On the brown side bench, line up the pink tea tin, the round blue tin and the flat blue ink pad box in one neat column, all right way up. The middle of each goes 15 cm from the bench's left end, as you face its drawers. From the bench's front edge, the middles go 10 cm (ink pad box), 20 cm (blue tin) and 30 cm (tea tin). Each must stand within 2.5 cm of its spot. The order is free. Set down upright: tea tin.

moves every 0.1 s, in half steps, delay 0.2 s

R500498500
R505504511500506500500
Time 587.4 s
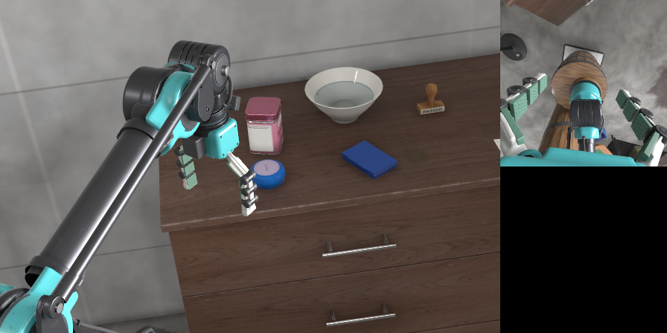C537 R467716518500600500579500438116

R518512529500514500500
R530524552500522500500
R543532571500530500500
R550536583500536500500
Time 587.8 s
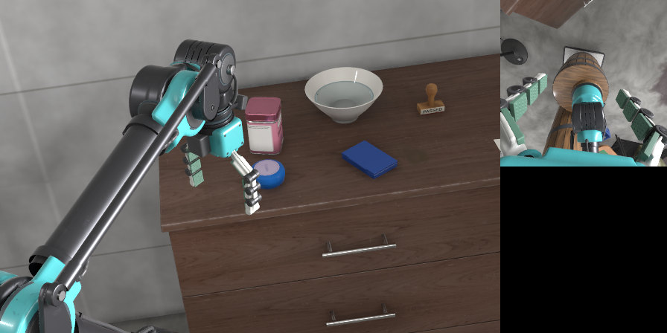C537 R471719524500600500572500431116

R552538586500536500500
R551538584502536499500
R551538584501536497500
R551536584501538497500
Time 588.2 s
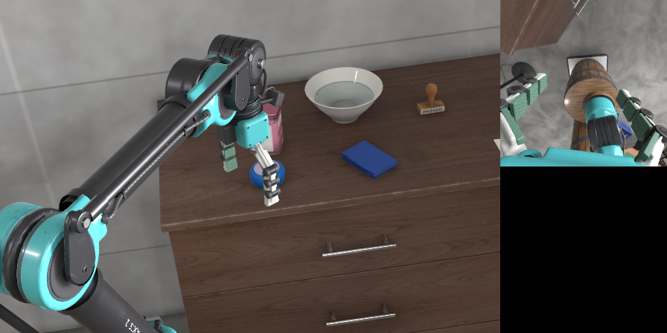C537 R482728542499600500552500414116

R551536584502538499500
R551538584502536499500
R551538584502536499500
R549538585502536499500
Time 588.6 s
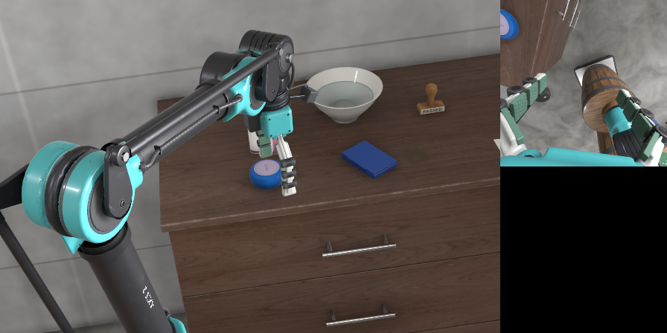C537 R495737562500600500523500403116

R551536584502536499500
R551536584502536499500
R550538583500536500500
R550538583500536500500
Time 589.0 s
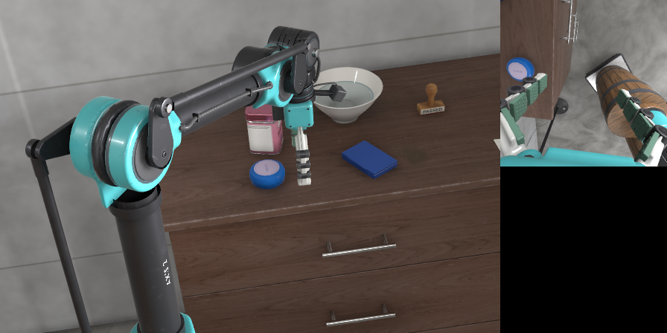C537 R505745578500600500499500400116

R551538584502538499500
R551536584501538497500
R551536584501536497500
R551536584502536499500
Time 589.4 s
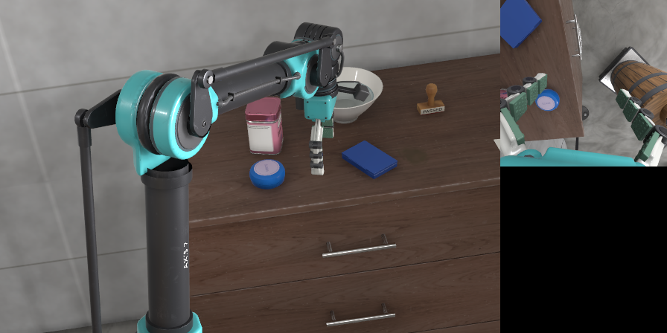C537 R516753596500600499471499404116

R552538582502536499500
R550538583502536499500
R550540583502536499500
R550544581502536499500
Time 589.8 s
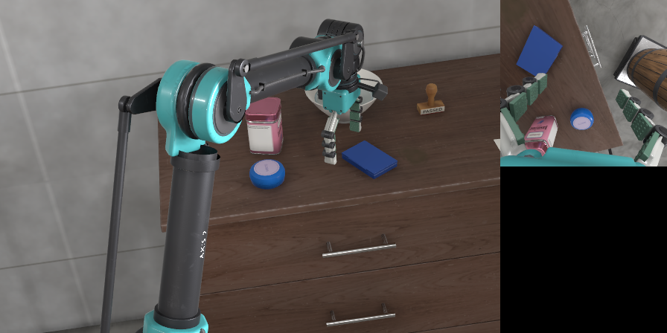C537 R527762614500600499447499415116

R546550578502536499500
R539554566502534499500
R532554551502530499500
R521548532502520499500
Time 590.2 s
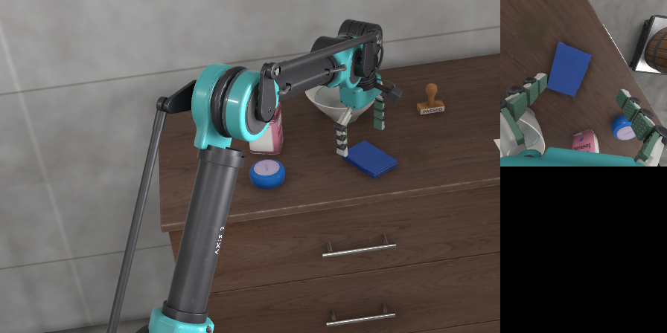C537 R537773631499600499426499432116

R509536516502510499500
R502520504
R500506500
hold
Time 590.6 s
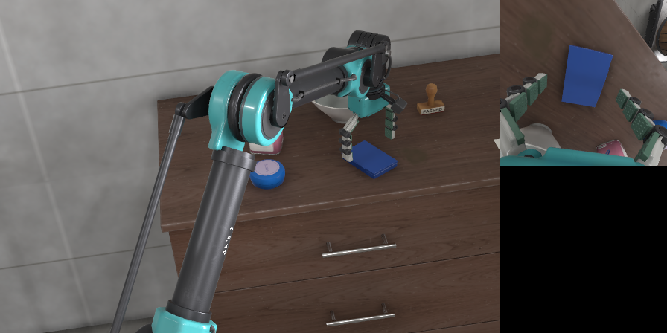C537 R541782636499600500420499440116

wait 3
R497494497
R497492497
hold
hold
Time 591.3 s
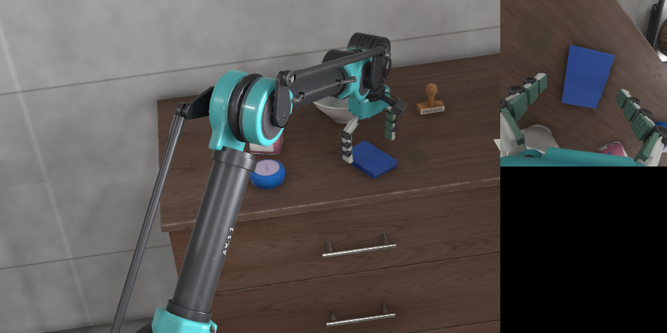C537 R540782636500600500420500440116

hold
R500508496
R499518494
R500520496
R499514498500502500460
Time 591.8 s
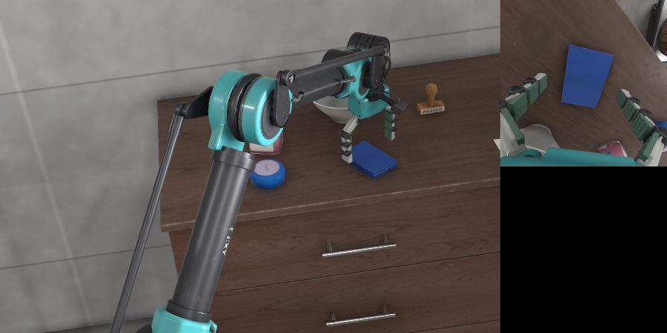C537 R540783635500600500420500440116

R499508498500502500460
R499504498500500500460
hold
hold
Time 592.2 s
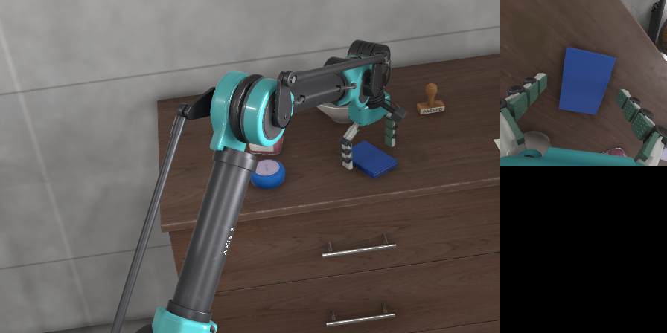C537 R540787635500600500420500441116

R499496498500500500460
R499496498500500500460
R499496498500500500460
R499496498500500500460
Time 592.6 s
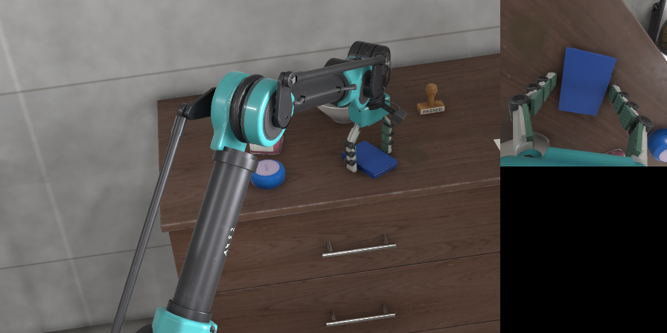C537 R541787635499600500420500440073

R499496498500500500490
R499496498500500500490
R497496499502500499490
hold
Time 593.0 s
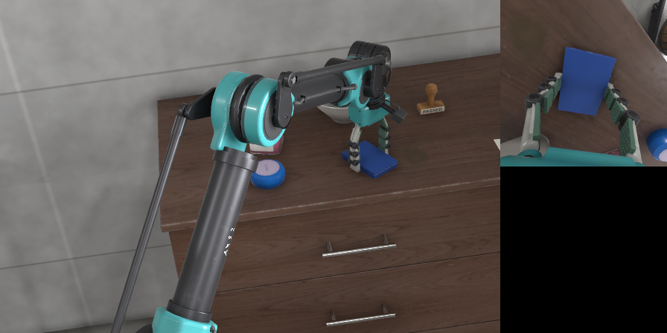C537 R541787635499600500420500440072

hold
R494476496500498500500
R483452492500496500500
R457438482500486500500
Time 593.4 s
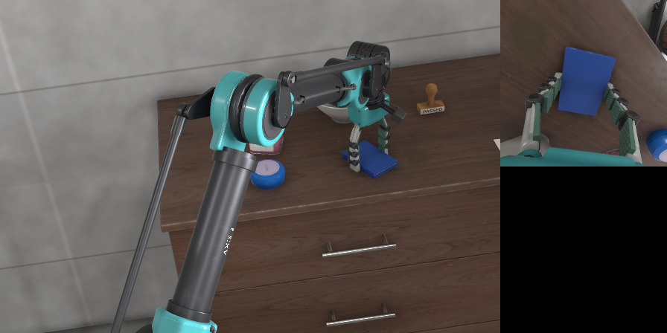C537 R540785635500600500420500440072

R434436475500476500500
R415446468499470498500
R407460465500468500500
R402470463500468500500
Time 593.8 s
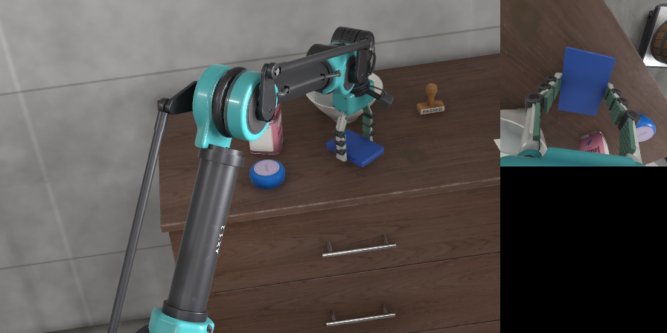C537 R525773629501600500432501426072

R401476461499468503500
R400478464498468501500
R399480467498468501500
R397480472500468500500
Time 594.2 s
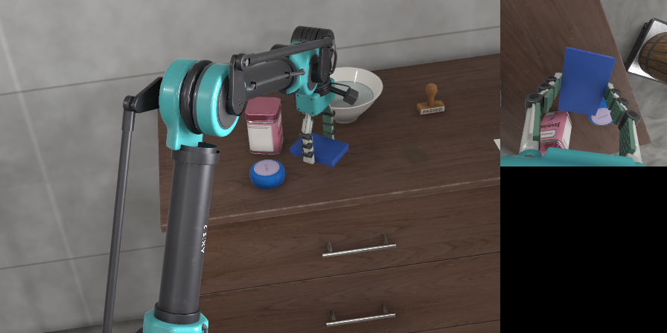C537 R507769623501600500449501414072

R397480476501470502500
R397480481499470503500
R396480488499468503500
R394482498499468503500
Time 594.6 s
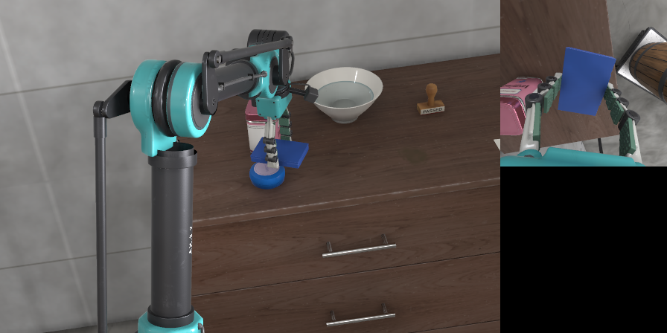C537 R485765618501600500470500405072

R396492508501468502500
R406518510500468500500
R421546509500470500500
R446566507501472502500
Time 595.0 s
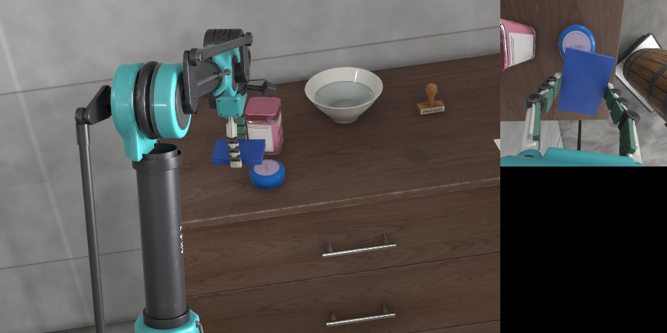C537 R463765619501600500494500400072

R471570504499476503500
R489556500499484503500
R497538499
R501516497
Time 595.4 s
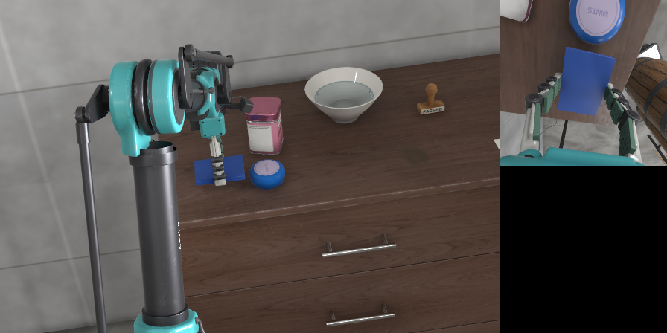C537 R455779620500600500511500401072

hold
R499496498
hold
R499498498
R501508497
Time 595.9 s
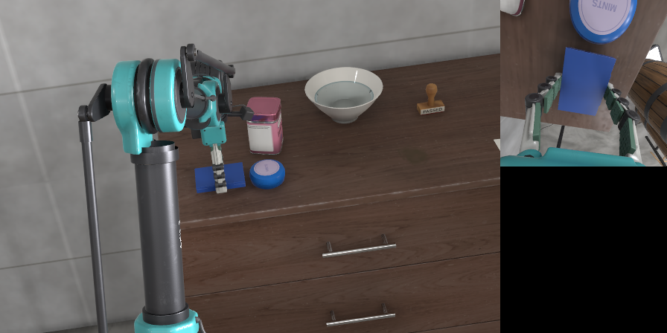C537 R455782620500600500511500401072

R501518497
R500518500
R500514500
R501508497
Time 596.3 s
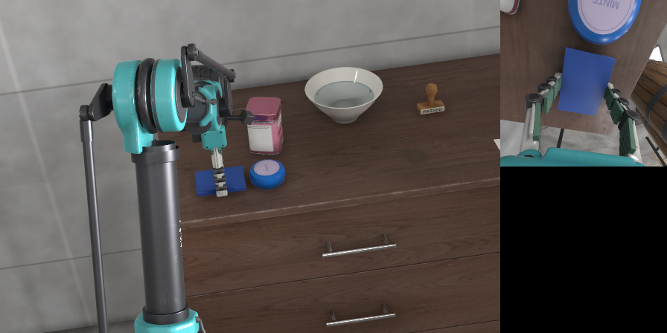C537 R455786621500600500511500401072

R501504497500498500540
R499500498500498500540
R499498498500500500540
R499498498502500499540
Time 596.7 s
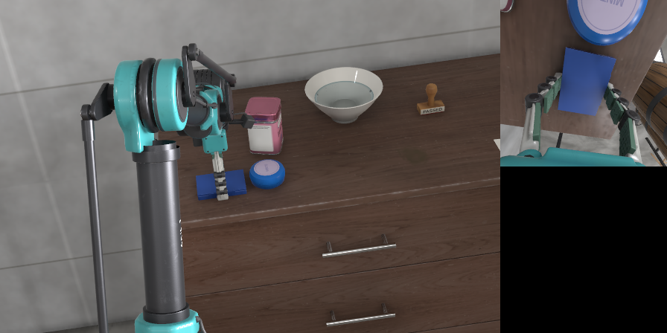C537 R455787620500600500512500401072

R499498498502500499540
R499496498500500500531
hold
hold
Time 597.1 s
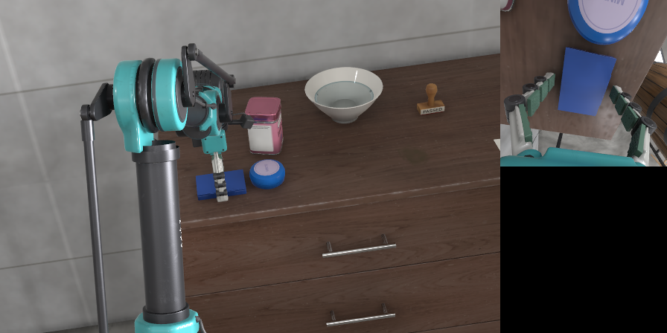C537 R455787620500600500512500401116

R501498497
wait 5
R502498499
hold
hold
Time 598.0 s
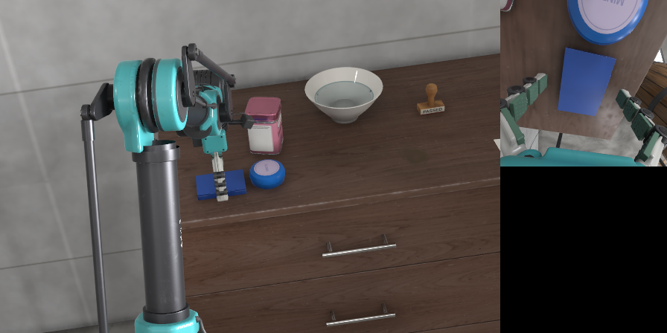C537 R455787620500600500512500401116

hold
R501472497
R504444498500496500500
R510418498500482500500
R520404500500470500500
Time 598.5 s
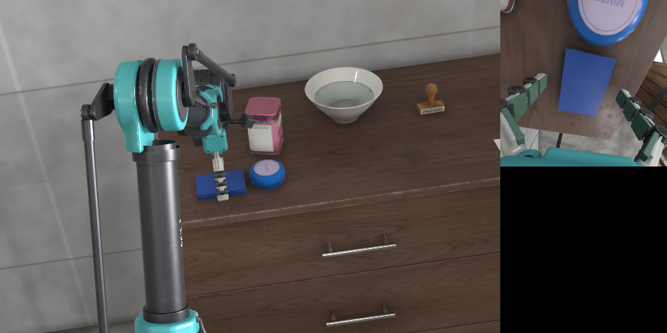C537 R456784620500600500512500401116

R546412504500466500500
R571436507502464499500
R590480510502464499500
R592520509500464500500
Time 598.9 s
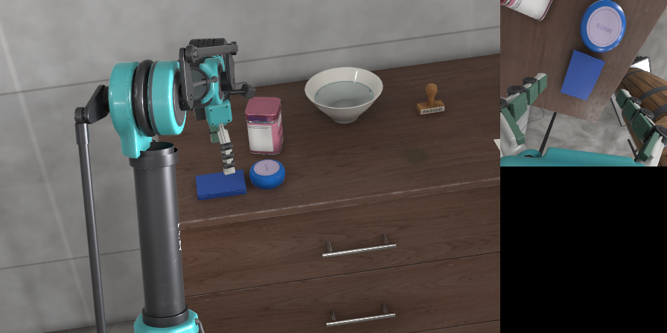C537 R465765621500600500536500407116

R577548509500468500500
R553556505502474499500
R529546502501484497500
R513532499499494498500
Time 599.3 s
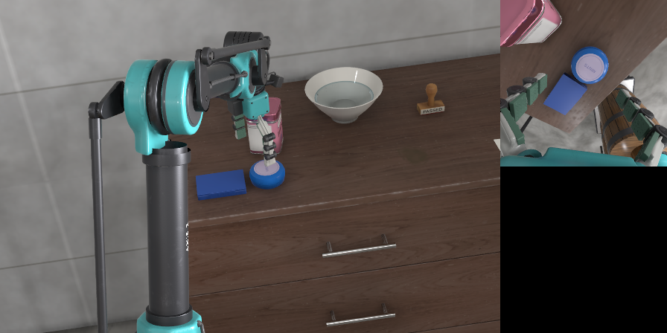C537 R479771623499600500555500417116

R502516499
hold
hold
hold
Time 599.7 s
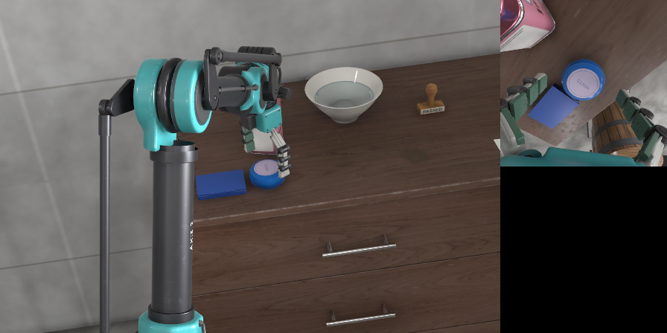C537 R482778624500600500559500420116

R499496498
R499500498
R499518498
R499536498
R499538498
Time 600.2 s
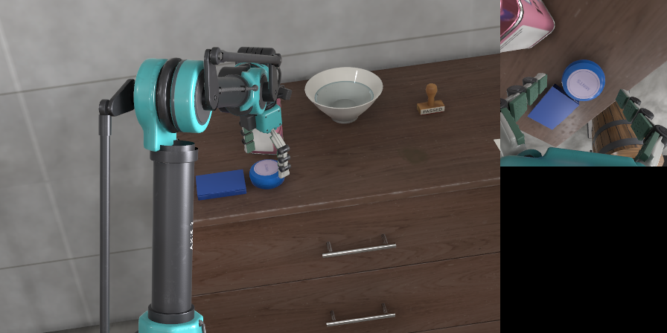C537 R482781624500600500559500419116

R499530498500500500460
R499516498500500500460
R499506498500500500460
hold
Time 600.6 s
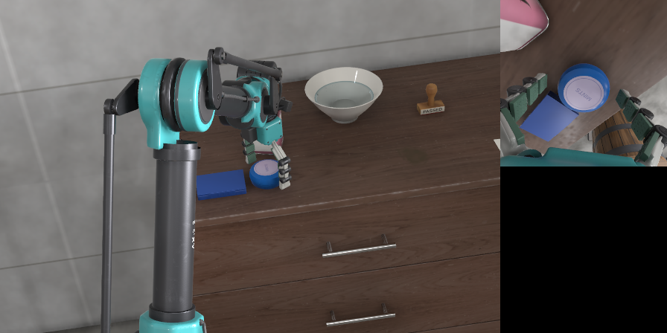C537 R482787624500600500559500420116

R502496499500500500460
R501496497500500500460
R499498498500500500460
R499498498500500500490
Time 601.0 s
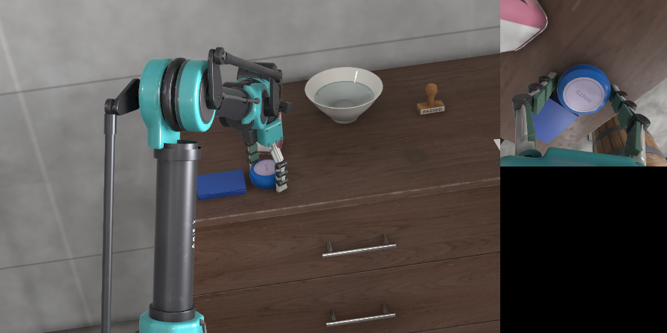C537 R482787624500600500559500419082

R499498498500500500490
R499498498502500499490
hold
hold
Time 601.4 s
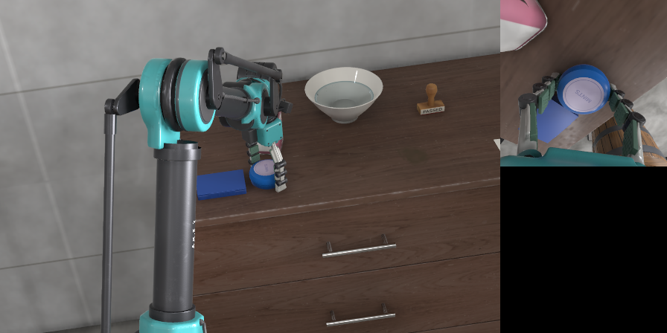C537 R482787624500600500559500420081

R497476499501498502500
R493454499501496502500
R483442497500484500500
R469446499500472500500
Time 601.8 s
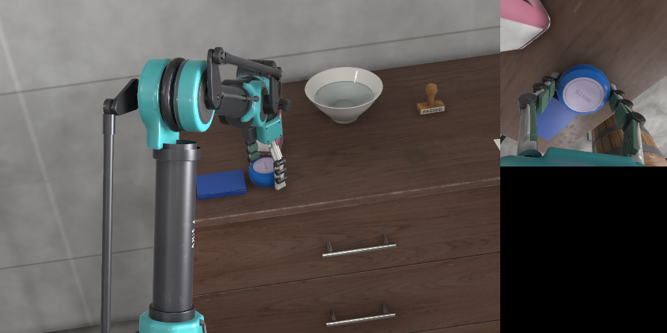C537 R481782624500600500561500420082

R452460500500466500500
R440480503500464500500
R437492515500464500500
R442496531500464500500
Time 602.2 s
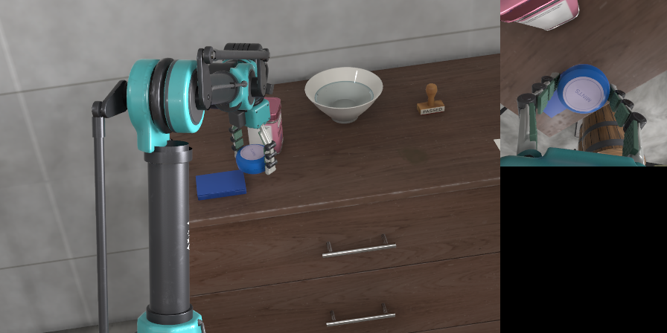C537 R472775624500600500577500437083

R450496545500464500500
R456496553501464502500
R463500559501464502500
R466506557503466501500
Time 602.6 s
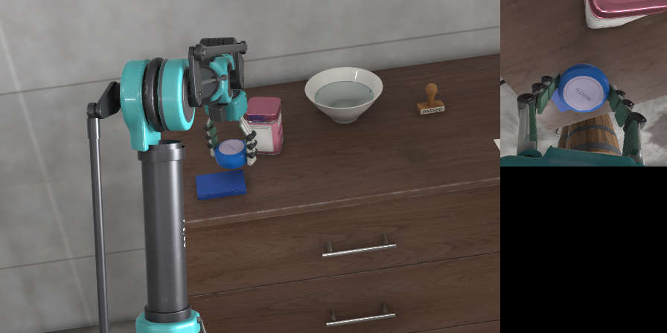C537 R461774633500600499591499459083

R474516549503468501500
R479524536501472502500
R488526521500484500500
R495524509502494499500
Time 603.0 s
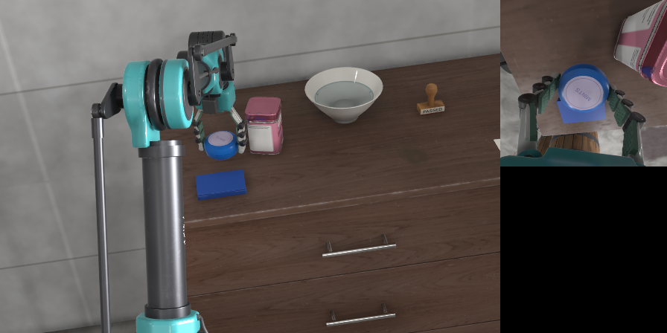C537 R455778644500600500598500482082

R500512500
R501502497
hold
hold
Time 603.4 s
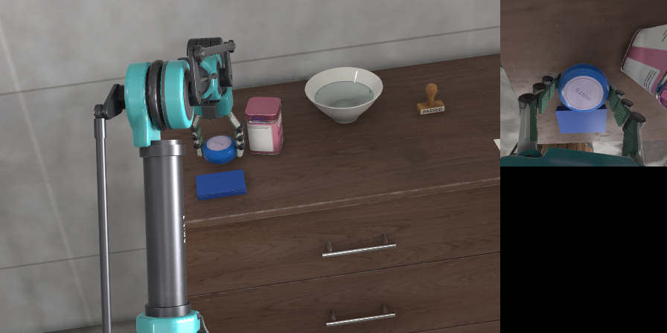C537 R454782645500600500599500485081

R499504498
R499512498
R501514497
R501508497
R501504497
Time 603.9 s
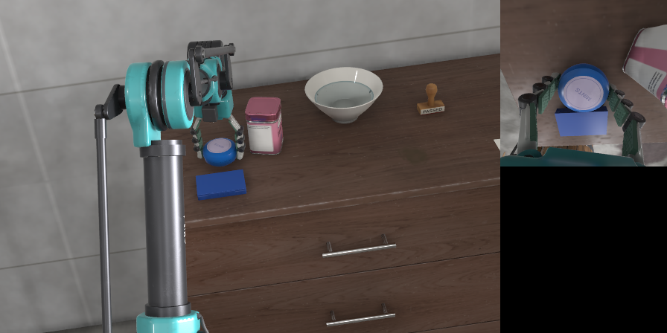C537 R454784645500600500599500485081

R499502498500500500535
hold
hold
hold
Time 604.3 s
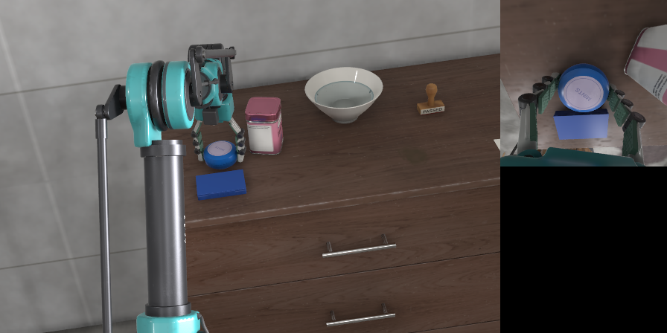C537 R454786645500600500599500485083

hold
hold
hold
hold
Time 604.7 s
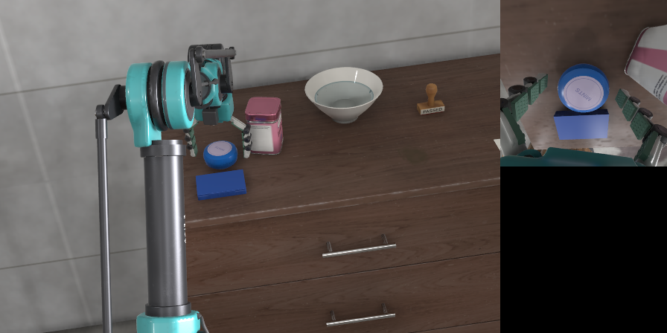C537 R454786646500600500599500485116

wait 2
R501474497
R501446497
R504418498
R507402501
R515394504500502500500
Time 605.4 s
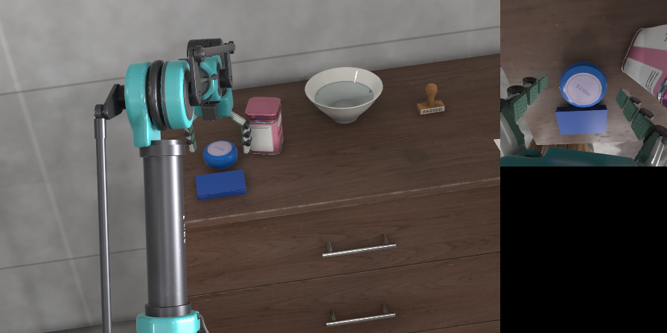C537 R454779645500600500599500485116

R524396509
R546408519
R564426530
R581458538
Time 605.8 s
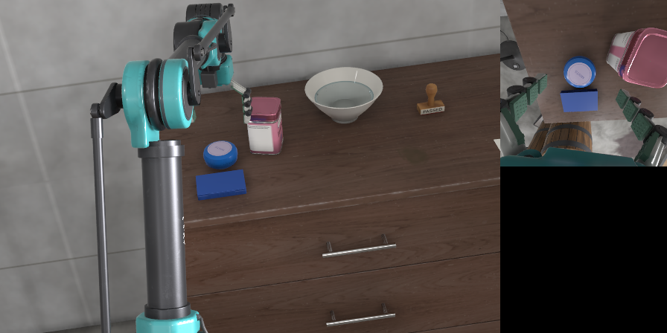C537 R458757647500600500599500484116

R589490541502502499500
R579520534
R557536525
R531538515
